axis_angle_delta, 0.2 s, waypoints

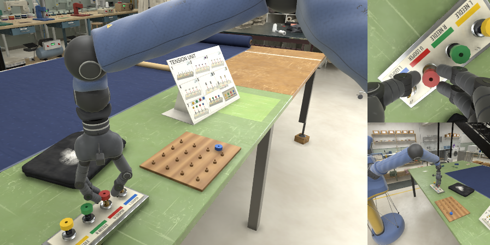R 765 -496 930, 0 1 -100, 83 55 0, 24, tips 0 -24 176, 15 21 177, -15 24 178. Base. Camera 358 16 1422, 31 -85 -43, -94 -35 0

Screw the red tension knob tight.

position: 0.0 0.1 0.2; gripper: 2.7; thumb: 0.0 -0.2 0.0; index: 0.0 0.3 0.0; middle: 0.0 0.1 0.0
base: 0.0 0.0 0.0
